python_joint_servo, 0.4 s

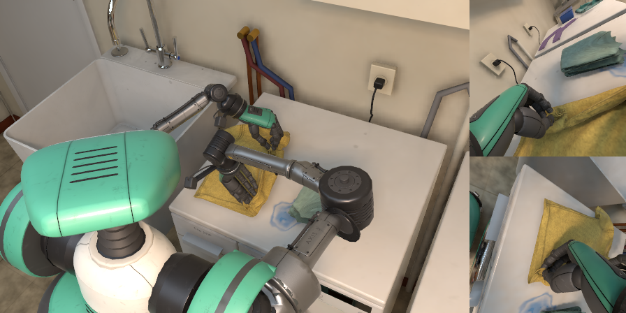R joints 100 16 -100 100 -107 81 -161, 437 11 882, 0 -59 -81, 47 72 -52, 0, tips 15 49 121, 22 58 125, 3 55 125, -13 52 122, -27 53 109. L joints 66 21 -45 65 82 -67 -40, 631 44 896, 1 -20 -98, -42 89 -18, 0, tips 15 -44 122, 20 -58 125, 3 -55 124, -13 -53 122, -28 -54 109. Torso joints 231. Base. Camera -197 -417 1831, 57 40 -71, 50 -86 -9
right.servo_j([1.746, 0.279, -1.746, 1.753, -1.864, 1.420, -2.802])
right.gripper.move(0.000)
right.move_thumb(0.015, 0.049, 0.121)
right.move_index(0.022, 0.058, 0.125)
right.move_middle(0.003, 0.055, 0.125)
right.move_ring(-0.013, 0.052, 0.122)
right.move_little(-0.027, 0.053, 0.109)
left.servo_j([1.154, 0.370, -0.786, 1.127, 1.427, -1.170, -0.701])
left.gripper.move(0.000)
left.move_thumb(0.015, -0.044, 0.122)
left.move_index(0.020, -0.058, 0.125)
left.move_middle(0.003, -0.055, 0.124)
left.move_ring(-0.013, -0.053, 0.122)
left.move_little(-0.028, -0.054, 0.109)
torso.move(0.231)
base.move(0.000, 0.000, 0.000)

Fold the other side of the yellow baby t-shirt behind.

right.servo_j([1.745, 0.240, -1.756, 1.724, -1.862, 1.439, -2.803])
right.move_thumb(0.019, 0.070, 0.108)
right.move_index(0.020, 0.039, 0.117)
right.move_middle(0.004, 0.048, 0.121)
left.servo_j([1.135, 0.368, -0.772, 1.102, 1.452, -1.165, -0.759])
left.move_thumb(0.020, -0.069, 0.108)
left.move_index(0.020, -0.041, 0.118)
left.move_middle(0.004, -0.050, 0.121)
